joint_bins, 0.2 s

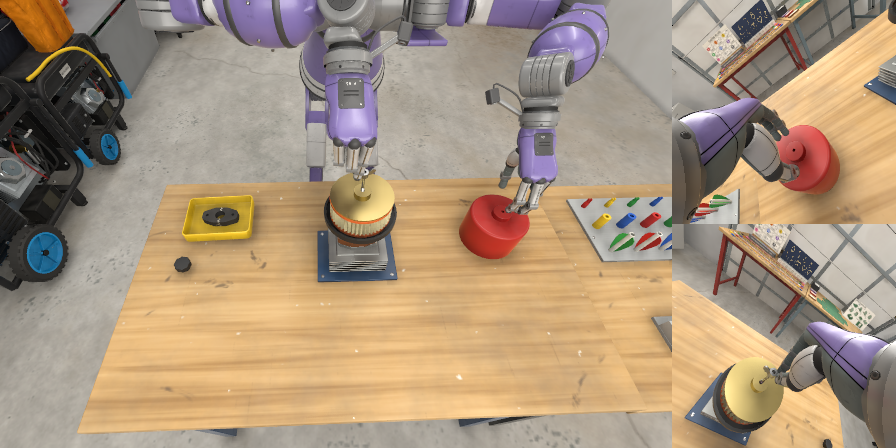R joints 144 25 -92 99 71 -82 75, 576 -11 269, 6 0 -100, 100 1 6, 0, tips 15 39 124, 16 52 126, 6 44 63, -10 42 56. L joints 136 78 -104 119 65 -61 49, 516 312 133, 0 0 -100, -100 0 0, 50, tips 15 -14 124, 24 -79 125, 6 -79 125, -10 -40 66. Torso joints 341. Base. Camera 939 -57 631, -59 2 -81, 3 100 1

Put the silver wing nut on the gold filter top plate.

128 128 128 128 128 128 128 1 128 128 128 128 128 128 128 128 128 128 128 128 128 128 128 128 128 128 128 133 128 128 128 128 128 128 128 128 128 128 128 128 128 128 128 128
